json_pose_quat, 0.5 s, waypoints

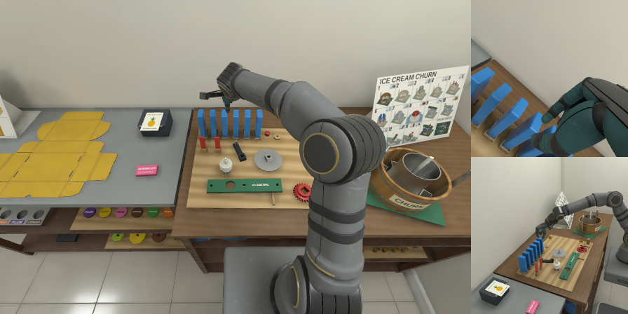R 595 185 1079, 8 6 -99, 100 -3 8, 8, tips 12 25 105, 13 54 106, 6 36 63. Base. Head 0 52. Camera 15 159 1541, 61 0 -79, 0 -100 0
{"arm": {"position": [0.595, 0.185, 1.079], "rotation": [0.007, 0.717, 0.695, 0.052], "gripper": 0.008, "thumb": [0.012, 0.025, 0.105], "index": [0.013, 0.054, 0.106], "middle": [0.006, 0.036, 0.063]}, "base": [0.000, 0.000, 0.000], "head": [-0.001, 0.909]}

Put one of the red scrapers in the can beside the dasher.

{"arm": {"position": [0.582, 0.234, 1.094], "rotation": [-0.006, 0.705, 0.704, 0.089], "thumb": [0.012, 0.024, 0.105], "index": [0.012, 0.054, 0.106]}, "head": [-0.003, 0.908]}
